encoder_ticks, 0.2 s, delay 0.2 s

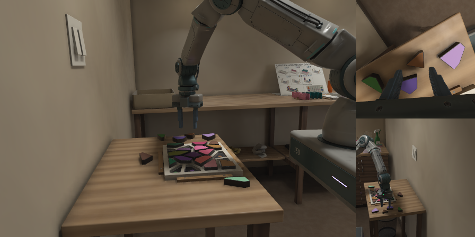R joints 15 50 -41 94 40 52 38, 463 -375 55, 0 1 -100, -94 35 0, 47. Torso joints 497. Base. Camera 494 641 288, 1 -98 -20, -100 0 -3
2224,2612,1580,3120,2502,2642,2479,47,497,0,0,2048

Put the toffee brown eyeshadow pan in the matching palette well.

2237,2638,1601,3123,2520,2612,2467,47,497,0,0,2048
